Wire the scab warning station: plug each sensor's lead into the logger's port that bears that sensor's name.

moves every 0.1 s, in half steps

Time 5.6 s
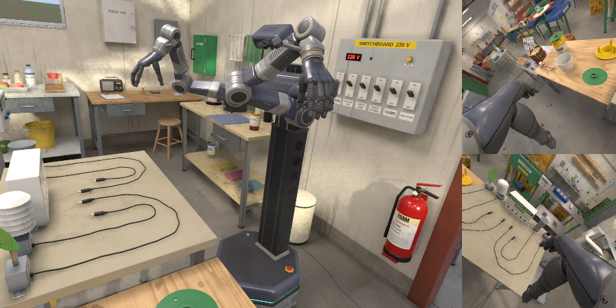C521 R412545564500600500420500439096t515488623i521606624m504606625r487607622l472604602e438550633 L555539445497600497490503600096t515512623i521394624m504394625r487393622l472396602e509535507

R502498501 L502500501
R502494501 L502494501
R502480501e499482498 L502480501e500482500
R504462501e499464498 L504464501e500464500
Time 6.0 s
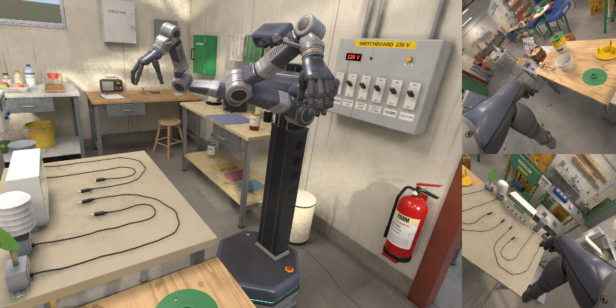C521 R412542564500600500420500439096t515488623i521606624m504606625r487607622l472604602e438549633 L554535445497600497490503600096t515512623i521394624m504394625r487393622l472396602e509534507

R504452501e499454498 L504452501e500456500
R504450501e499454496 L504452501e501456498
R502454499e499456498 L502456499e499458498
R502468499e498466501 L502468499e496466501
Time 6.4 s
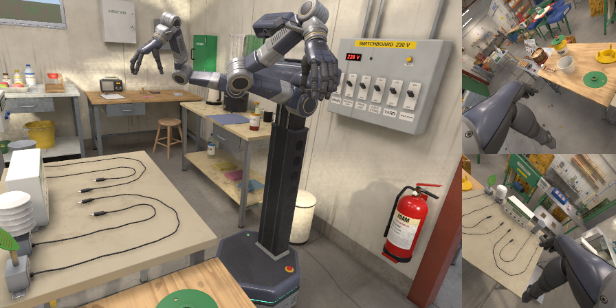C521 R412532564500600500420500439096t515488623i521606624m504606625r487607622l472604602e438538633 L555525445497600497490503600096t515512623i521394624m504394625r487393622l472396602e509524507

R502486501 L502484499
L502496501
hold
hold
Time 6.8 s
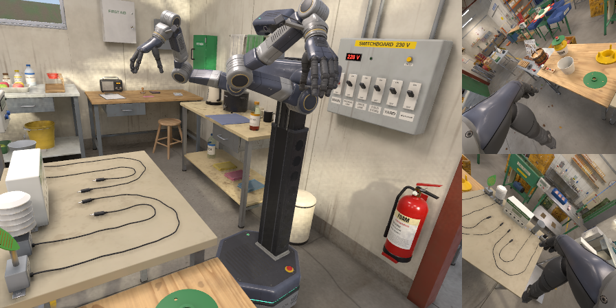C521 R412531564500600500420500439096t515488623i521606624m504606625r487607622l472604602e438537633 L555525445497600497490503600096t515512623i521394624m504394625r487393622l472396602e509521507

hold
hold
Le503516481
Le506532461
R502498499 Le512538451
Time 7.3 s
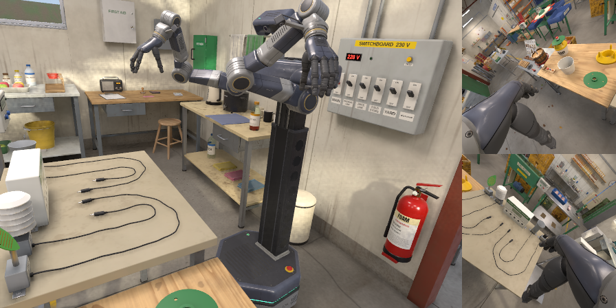C521 R412531564500600500420500439096t515488623i521606624m504606625r487607622l472604602e438537633 L555524445497600497490503599096t515512623i521394624m504394625r487393622l472396602e510524503

Le511532462
hold
hold
hold
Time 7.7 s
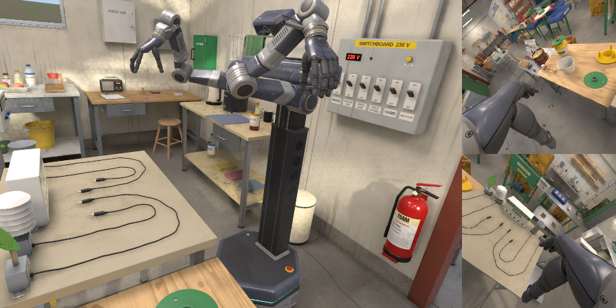C521 R412531564500600500420500439096t515488623i521606624m504606625r487607622l472604602e438537633 L555525445497600497490503599096t515512623i521394624m504394625r487393622l472396602e511528498

hold
hold
Re497506490
Re493520475
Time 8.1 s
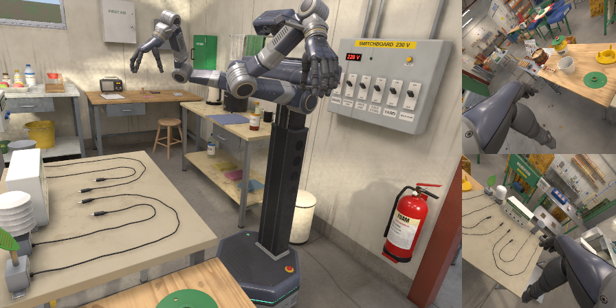C521 R412531564500600500420500439096t515488623i521606624m504606625r487607622l472604602e437537632 L555524445497600497490503599096t515512623i521394624m504394625r487393622l472396602e511528498

Re491526459
Re492530461
hold
hold
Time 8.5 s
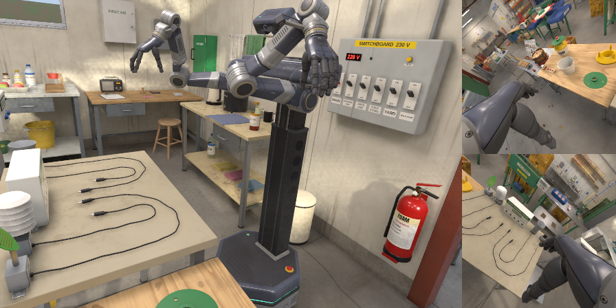C521 R412531564500600500420500439096t515488623i521606624m504606625r487607622l472604602e436542626 L555524445497600497490503599096t515512623i521394624m504394625r487393622l472396602e511527498

hold
hold
hold
hold
B504503500
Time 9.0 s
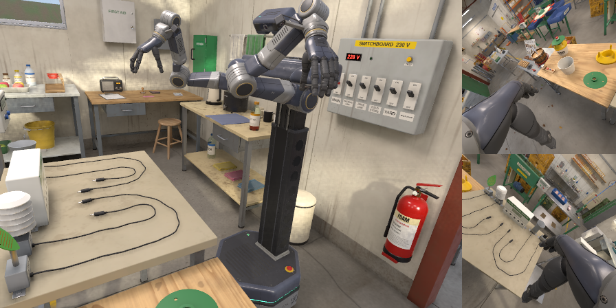C521 R412531564500600500420500439096t515488623i521606624m504606625r487607622l472604602e436542626 L555524445497600497490503599096t515512623i521394624m504394625r487393622l472396602e511528498

B511508501
B520515503
B528521504
L501506487 B535526505
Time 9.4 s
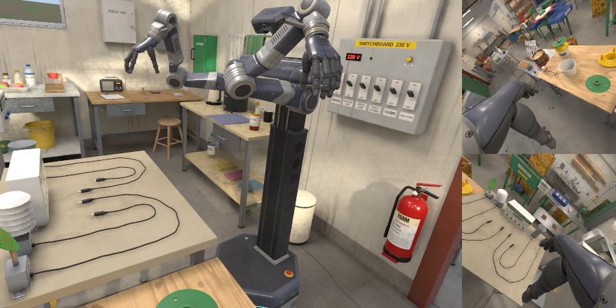C521 R410531555500600499421500439096t515488623i521606624m504606625r487607622l472604602e433542615 L553524437497600496490503599096t515512623i521394624m504394625r487393622l472396602e509528488

B542531505
B547535506
B550538506
B552539507
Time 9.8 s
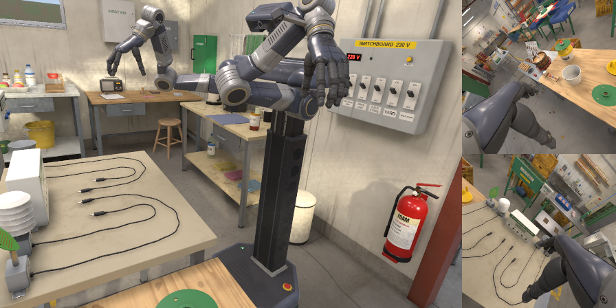C521 R403531524500600500422500437096t515488623i521606624m504606625r487607622l472604602e426542590 L548525408497600497488503599096t515512623i521394624m504394625r487393622l472396602e504528464

B554540507
B553540507
B551539507
B549536506
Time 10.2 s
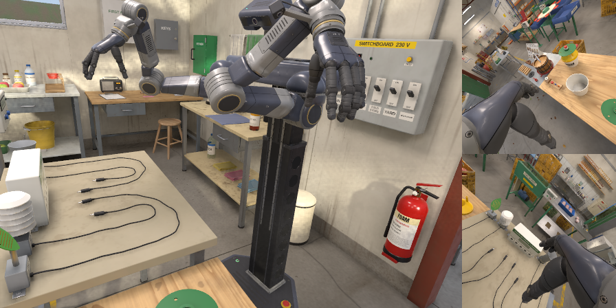C521 R396531492500600500423500436096t515488623i521606624m504606625r487607622l472604602e418542559 L544525380497600497486503599096t515512623i521394624m504394625r487393622l472396602e499528435

B545532506
B539528505
B532524504
B524519503
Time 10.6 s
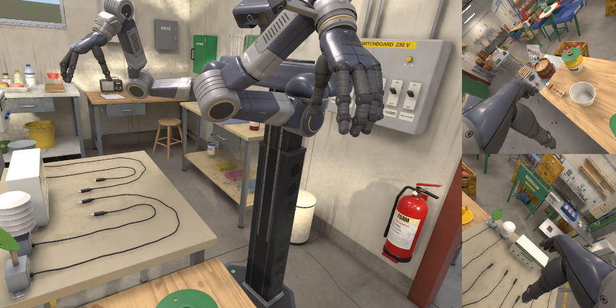C521 R392531472500600500424500435096t515488623i521606624m504606625r487607622l472604602e412542536 L542525362497600497484503599096t515512623i521394624m504394625r487393622l472396602e495528413

B516512502
B508506501
hold
hold
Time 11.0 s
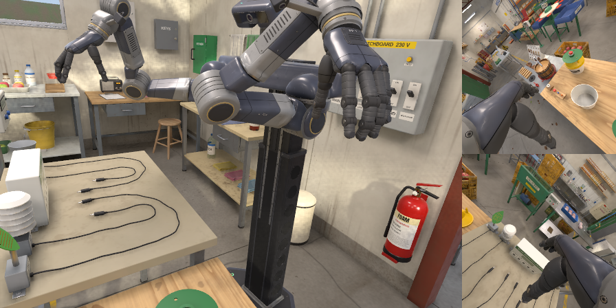C521 R392531467500600500425500434096t515488623i521606624m504606625r487607622l472604602e411542530 L542525357497600497484503599096t515512623i521394624m504394625r487393622l472396602e494527407

hold
hold
hold
hold
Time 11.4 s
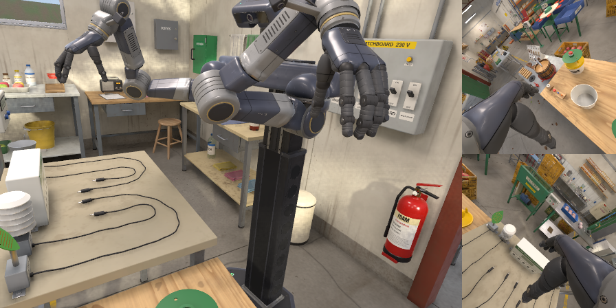C521 R391531467500600500425500434096t515488623i521606624m504606625r487607622l472604602e411542530 L541525358497600497484503599096t515512623i521394624m504394625r487393622l472396602e494528408

hold
hold
hold
hold
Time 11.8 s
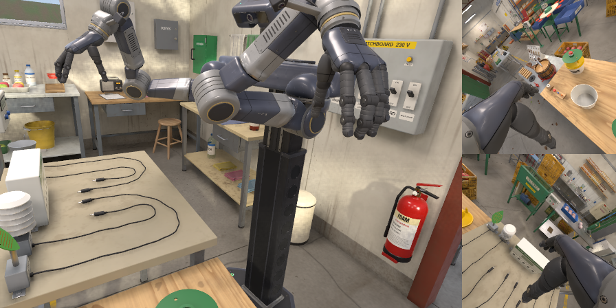C521 R392531467500600500425500434096t515488623i521606624m504606625r487607622l472604602e411542530 L541524358497600497484503599096t515512623i521394624m504394625r487393622l472396602e494528407

Rm500497500
Ri498500500m500480498r500487501l500497502
Ri496500500m501453483r500460494l502476507
Ri495500500m502444459r502439468l506444494
Rm502460454r503449451l507439465
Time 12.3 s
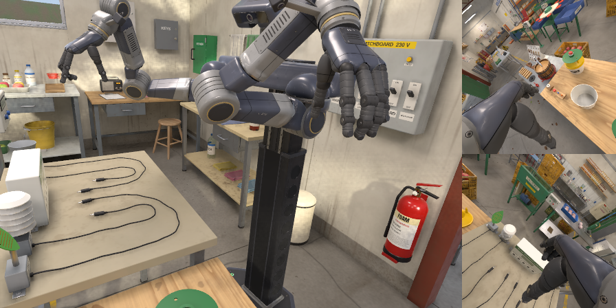C521 R392531467500600500425500434079t515488623i517606624m505559608r487565614l474576609e411542530 L541525357497600497484503599096t515512623i521394624m504394625r487393622l472396602e494528408

Ri498500500m501484467r502476453l504462454
Rr501495474l501490464
Rm500500496l500501488
Rt500501500i500498500r500500497l501501495
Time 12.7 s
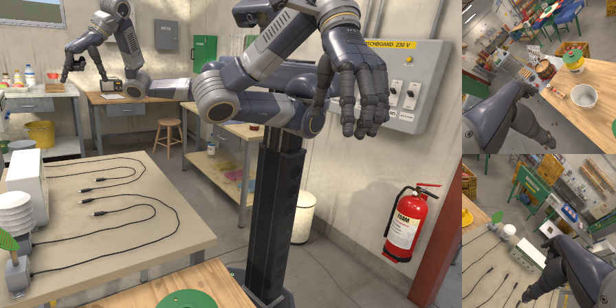C521 R392531467500600500425500434071t515488623i516605624m506543575r490540567l478538562e411542530 L541525357497600497484503599096t515512623i521394624m504394625r487393622l472396602e494528408

R502510506498506501500t500510501i500490501e501506510
R499528513494514502500t500513501i500488501e502518537
R495544520492524502500t500514499i499485494e504520555
R495554526490530503500t500512493i500486488e510524568 Le498500501
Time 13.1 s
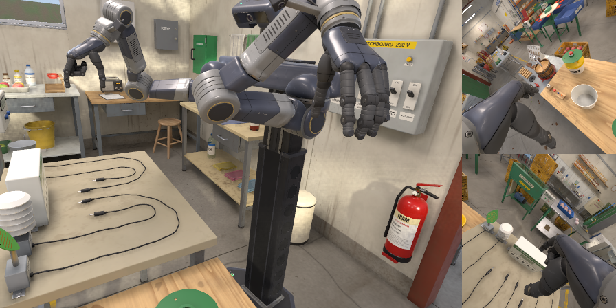C521 R391536469499600497418497442051t515501624i515591624m506544575r490540566l479539560e412544537 L541524357497600497484503599096t515512623i521394624m504394625r487393622l472396602e494528407

R495562528488534501500t500513486i501486483e514522569
R495564526488534501500t500511484i501489488e519516570
R495566526488534503500t501511489i501490495e521512569
R495564526488534503500t501512495i501490499e521514556
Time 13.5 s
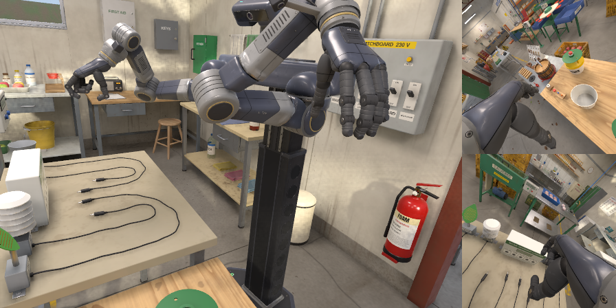C521 R389549474496599490408493462030t516515610i516576608m506544575r490540566l479539560e416549553 L541524357497600497484503599096t515512623i521394624m504394625r487393622l472396602e494528408

R493562529488534503500t501510498i500495500e519530539
R495562526488534503500t501503499i501496500e516544529
R495566526488536501500e515550519
R495562526488536501500t500499500e517546516
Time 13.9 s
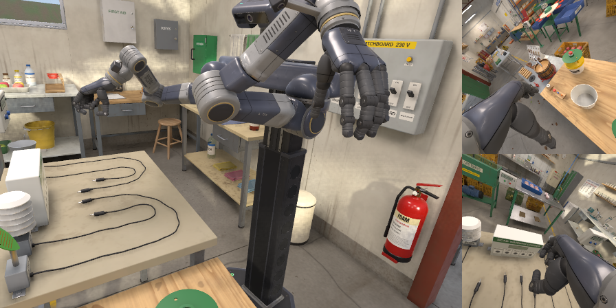C521 R387563479490598482401488488016t517524606i517568608m506544575r490540566l479539560e420557560 L541525357497600497484503599096t515512623i521394624m504394625r487393622l472396602e494528407

R495564526488534503500t500502500e519546516
R495564526488534503500t500503500
R495564526490534503500t500502499i500496498m500500499l500500499
R495564526490534503500t500499500i500499500
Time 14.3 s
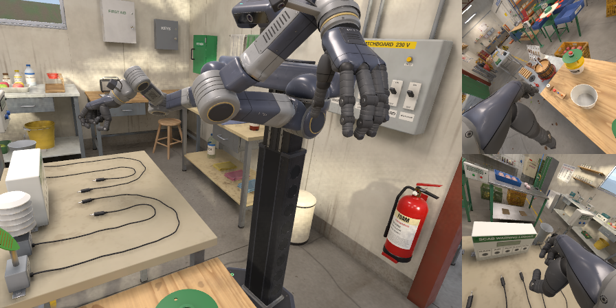C521 R385579486483596477403487519014t517526606i518566608m506544574r490540566l479539560e424568563 L541524357497600497484503599096t515512623i521394624m504394625r487393622l472396602e494528407

R497564526488534503500t500503499i500497499e524546504
R497564526488536503500t500502501i499501501m500500501e524542504
R495564526490536503500e523542500
R495564526490534503500i500502500e524546498
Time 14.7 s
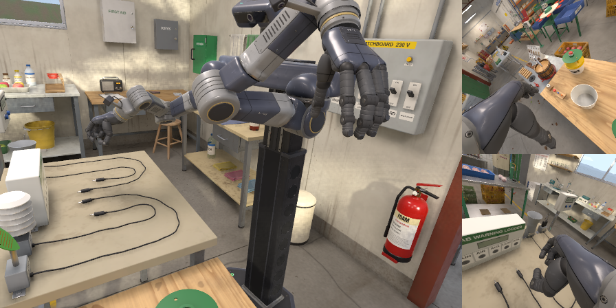C521 R383593491474593474411488545012t517528607i517566608m506543574r490540566l479539559e430578565 L541524357497600497484503599096t515512623i521394624m504394625r487393622l472396602e494528407

R495564526488534501500e526546497
R494564524488534501500e528544495
R494564524488534503500e529540492
R496564524488534503500e534548487
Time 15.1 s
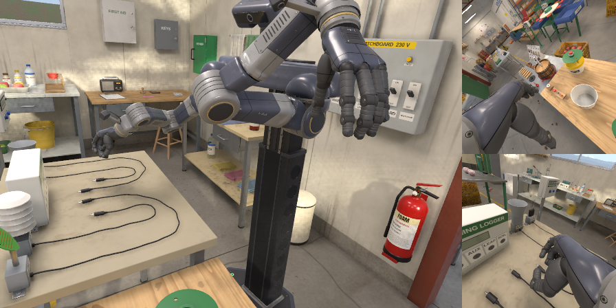C521 R381608496466590474426492567012t517528607i518567607m506544575r490540566l479539559e436588564 L541524357497600497484503599096t515512623i521394624m504394625r487393622l472396602e494528407

R495564526490534503500e537550484
R493564529490534503500e534544487
R492562531490530503500e533534491
R492562533490528503500e532528496
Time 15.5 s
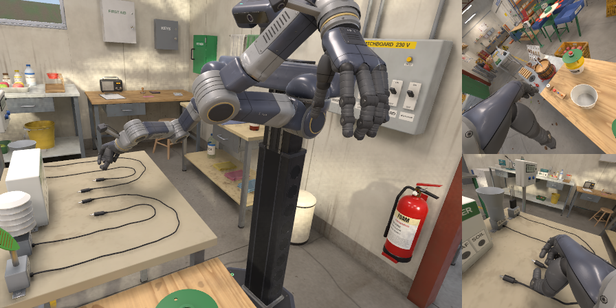C521 R379620501459588476443496582012t517528607i518567607m506544575r490540566l479539559e444597562 L541525357497600497484503599096t515512623i521394624m504394625r487393622l472396602e494528407

R493550529492522502500
R497536519496514501500
R499520513498510501500
R500510508498506501500
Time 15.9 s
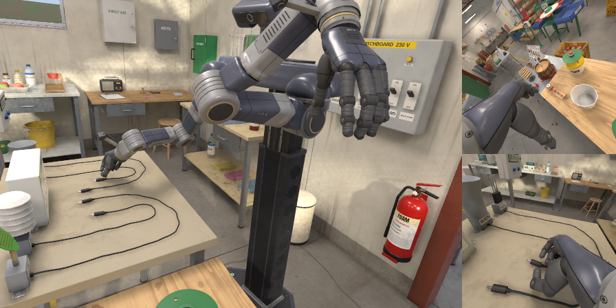C521 R377630507454586478456499590012t517528607i518567607m506544575r490540566l479539559e449601561 L541524357497600497484503599096t515512623i521394624m504394625r487393622l472396602e494528407

R499504504
R501502502
hold
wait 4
R504498501
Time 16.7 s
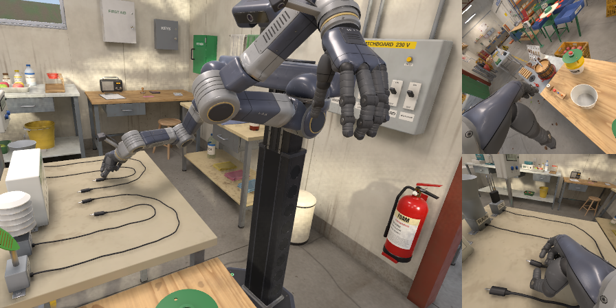C521 R377631508454586478456500590012t517528607i518567607m506544575r490540566l479539559e449601561 L541525357497600497484503599096t515512623i521394624m504394625r487393622l472396602e494528407

hold
R502498501
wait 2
R494514508500502500500
R487528512
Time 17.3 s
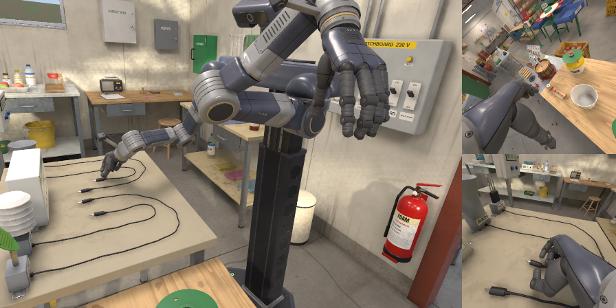C521 R376632508454586478457500590012t517528607i518567607m506544575r490540566l479539559e450601561 L541525357497600497484503599096t515512623i521394624m504394625r487393622l472396602e494528407

R489530511
R492526510498500501500e503500503
R496520507
R499516502
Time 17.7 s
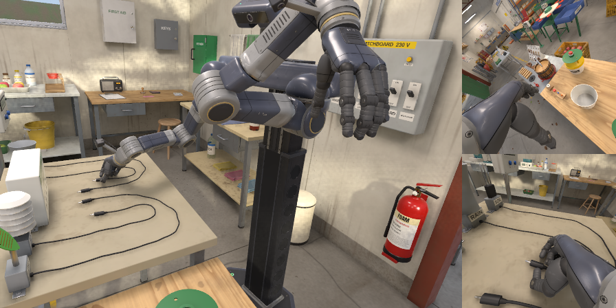C521 R374638510454586478457500590012t517528607i518567607m506544575r490540566l479539559e451602562 L541525357497600497484503599096t515512623i521394624m504394625r487393622l472396602e494528407

R502510499
R502506499
R502504501
hold
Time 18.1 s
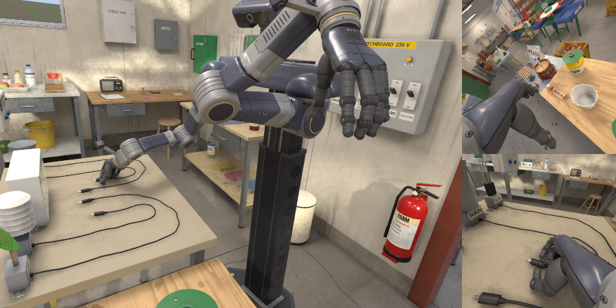C521 R374640510454586478457500590012t517528607i518567607m506544575r490540566l479539559e452602562 L541525357497600497484503599096t515512623i521394624m504394625r487393622l472396602e494528407

hold
hold
Rt500499499
Rt500505500i500495501
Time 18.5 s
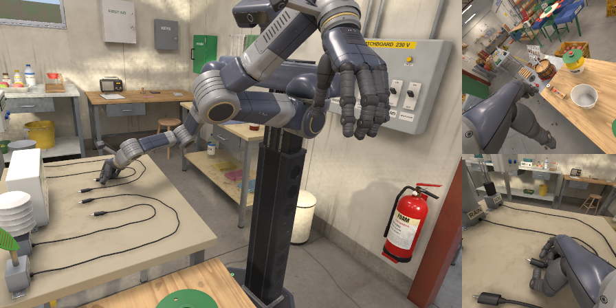C521 R374640510454586478457500590012t518528606i518567607m506544575r490540566l479539559e452602562 L541525357497600497484503599096t515512623i521394624m504394625r487393622l472396602e494528407

hold
Rt500504500i500495500
Rt500502500i501495500
Ri501495500
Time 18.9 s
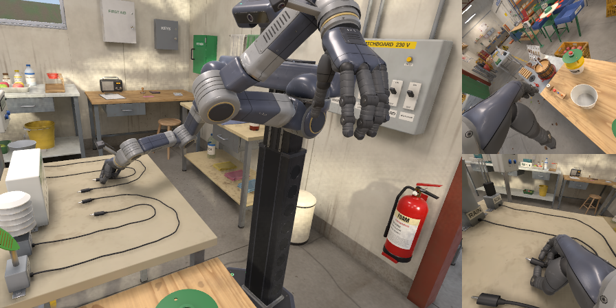C521 R374640510454586478457500590005t518532606i518562608m506543575r490540566l479539559e452602562 L541525357497600497484503599096t515512623i521394624m504394625r487393622l472396602e494528407

Rt500501500i501495500
Rt499497500i500495500
Rt500501499i500497499m500500499
Rt500507497i501493496m500500497r500500498l500500498
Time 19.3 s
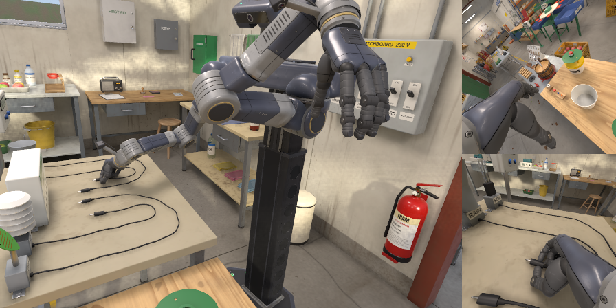C521 R374640510454586478457500590004t518531606i519557608m506543574r490540566l479539559e452602562 L541525357497600497484503599096t515512623i521394624m504394625r487393622l472396602e494528407

Rt501513495i502490494r500500497l501500497
R502488493t501513494i502489493m500500497r500500497
R503466487i502489494m500500497r500500497l501501497
R501448479t501508496i501492496m500500497r500500497
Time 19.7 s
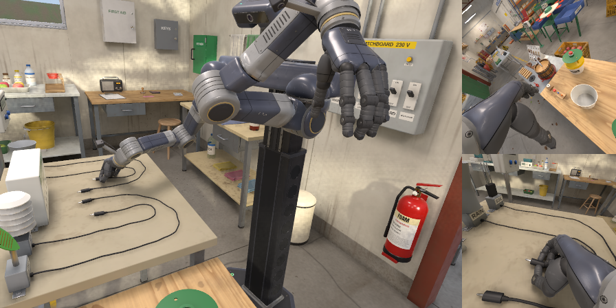C521 R374637509454586478457501590001t517534606i519557607m506544570r490540562l479539556e451602561 L541525357497600497484503599096t515512623i521394624m504394625r487393622l472396602e494528407

R500442471500498500500t501505498i501495498m500500497l500501498e460482484
R503448458m500500497r500500497l500500498
R507460440500498500500m500500497l500500498
R508478423500498500500m500500497r500501497l500501498
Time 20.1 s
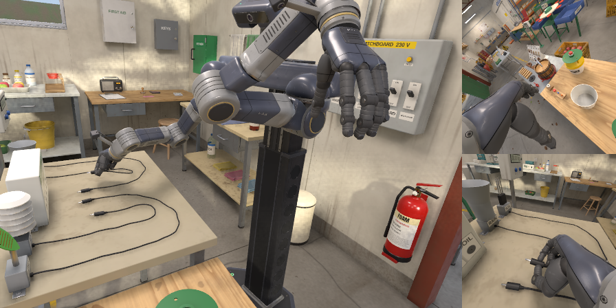C521 R375627499455586477456501590001t518534606i519557608m506544567r490540559l479540553e442599555 L541524358497600497484503599096t515512623i521394624m504394625r487393622l472396602e494528407

R511492408500496500500e455490431
R512500399m500501497r500501498l500501498e455486423
R512502399501496502500e461486417
R512500399t500506497i501493496r500501499l500501499e469486415
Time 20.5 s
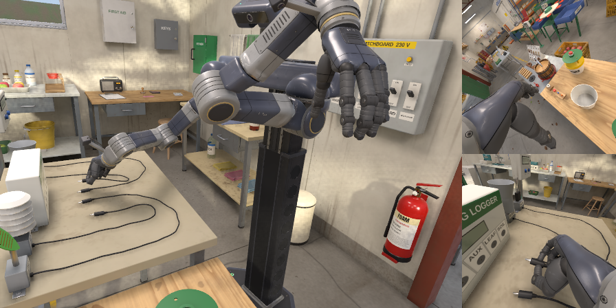C521 R376626478455586477454500589001t518534606i519557608m506545563r490541557l478541551e433597539 L541525357497600497484503599096t515512623i521394624m504394625r487393622l472396602e494528407

R512500399500496500500t501508496i502492495e474484412
R513500401t501506497i502493496r500502499e481480412
R513502408498496501500t501507497i501492496e488480416
R504504422t501509496i501491495e494480429
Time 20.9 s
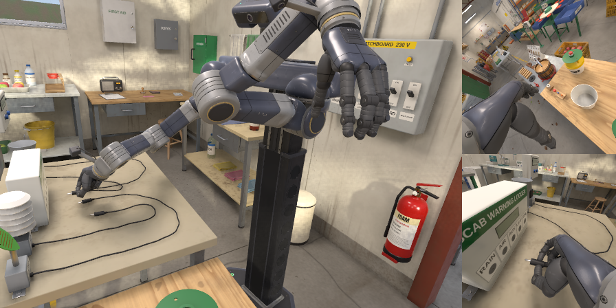C521 R379627456455586476452500588001t517534606i519557608m506545563r490543556l478542551e429593520 L541525357497600497484503599096t515512623i521394624m504394625r487393622l472396602e494528407

R489508443t501510495i501490494
R478510464500498500500t501509496i502491495
R476510480t501507496i501492496
R480506489t501506497i501493497
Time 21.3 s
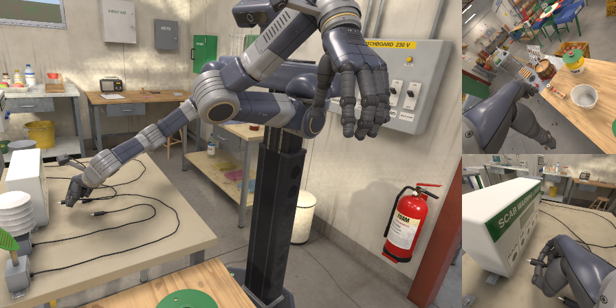C521 R375629447456586475451500587001t517534606i518557608m506545563r490543556l478542551e428590511 L541525357497600497484503599096t515512623i521394624m504394625r487393622l472396602e494528407

R488500495t501505498i501495498
R495498497i501494497
R498498499
hold
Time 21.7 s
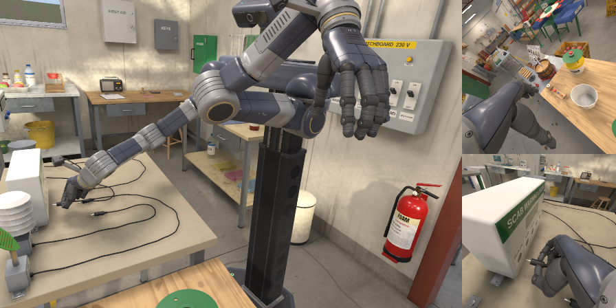C521 R373630446456586475451500587001t517534606i518557608m506545563r490543556l478542551e428589510 L542525357497600497484503599096t515512623i521394624m504394625r487393622l472396602e494528407

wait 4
R501500504
hold
hold
hold
